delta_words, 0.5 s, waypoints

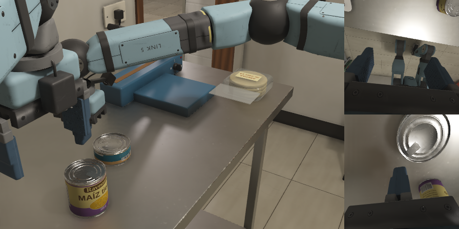R -187 449 705, 0 100 0, 95 0 -31, 0. L -149 256 387, 0 100 0, 53 0 85, 94. Camera 521, 0 49 87, 100 0 0

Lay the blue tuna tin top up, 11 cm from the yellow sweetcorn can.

R right 44 up 4 away 14 tipaway 0 open 78 L right 0
